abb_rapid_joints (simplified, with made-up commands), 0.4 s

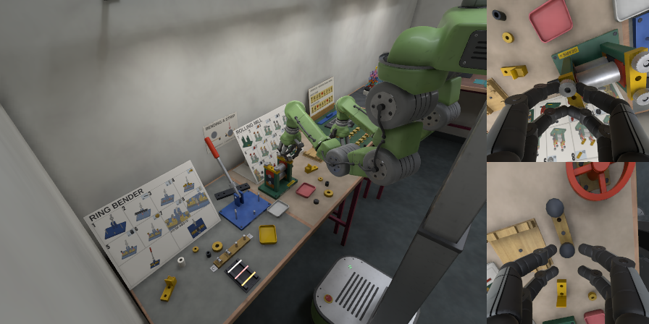R joints 13 -14 29 95 56 -142 -122, 411 -270 95, 0 1 -100, -96 27 0, 30, tips 18 -23 146, 18 23 146, -18 22 146, -18 -22 147. L joints -21 -9 59 60 137 125 45, 516 31 165, 15 -6 -99, 39 92 0, 18, tips 18 16 146, 18 -18 146, -18 -5 142, -18 6 142. Torso joints 827. Base. Camera -63 849 841, 61 -55 -58, -71 -71 -7
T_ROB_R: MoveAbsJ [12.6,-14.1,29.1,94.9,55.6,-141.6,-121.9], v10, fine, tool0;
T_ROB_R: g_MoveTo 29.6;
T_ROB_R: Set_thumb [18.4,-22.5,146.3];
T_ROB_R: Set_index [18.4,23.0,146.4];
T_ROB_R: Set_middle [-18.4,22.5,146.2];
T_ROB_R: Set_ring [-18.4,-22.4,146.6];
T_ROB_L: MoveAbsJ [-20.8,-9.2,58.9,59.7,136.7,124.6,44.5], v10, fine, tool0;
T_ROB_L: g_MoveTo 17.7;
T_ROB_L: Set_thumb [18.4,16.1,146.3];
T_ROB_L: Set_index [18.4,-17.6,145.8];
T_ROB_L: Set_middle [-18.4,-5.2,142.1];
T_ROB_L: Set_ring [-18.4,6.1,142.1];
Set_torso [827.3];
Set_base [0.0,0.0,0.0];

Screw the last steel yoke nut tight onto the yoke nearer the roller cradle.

T_ROB_R: MoveAbsJ [12.6,-14.0,29.1,94.8,55.6,-141.6,-121.9], v10, fine, tool0;
T_ROB_R: g_MoveTo 29.3;
T_ROB_R: Set_thumb [18.4,-22.4,146.2];
T_ROB_R: Set_index [18.4,22.5,145.7];
T_ROB_R: Set_middle [-18.4,22.1,146.3];
T_ROB_R: Set_ring [-18.4,-21.9,146.2];
T_ROB_L: MoveAbsJ [-18.3,-8.8,64.1,51.1,143.1,126.1,-8.4], v100, fine, tool0;
T_ROB_L: g_MoveTo 3.0;
T_ROB_L: Set_thumb [18.3,1.5,140.4];
T_ROB_L: Set_index [18.4,5.6,135.7];
T_ROB_L: Set_middle [-18.4,5.1,137.1];
T_ROB_L: Set_ring [-18.4,-3.3,137.8];
